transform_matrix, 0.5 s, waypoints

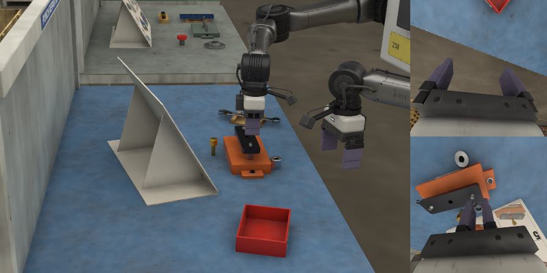R 573 39 127, 0 0 -100, 32 95 0, 16. L 491 369 191, 0 0 -100, 0 -100 0, 94. Base. Camera 1174 1531 787, -27 -88 -39, -96 29 2
right matrix: -0.947 0.322 0.001 0.573 0.322 0.947 0.000 0.039 -0.001 0.000 -1.000 0.127; gripper: 0.016
left matrix: 1.000 0.000 0.000 0.491 0.000 -1.000 0.000 0.369 0.000 0.000 -1.000 0.191; gripper: 0.094
base: 0.000 0.000 0.000

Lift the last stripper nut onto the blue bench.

right matrix: -0.212 0.977 0.000 0.578 0.977 0.212 -0.004 0.070 -0.004 0.000 -1.000 0.125; gripper: 0.000
left matrix: 1.000 0.000 -0.001 0.491 0.000 -1.000 0.000 0.369 -0.001 0.000 -1.000 0.191
base: -0.001 0.000 -0.001
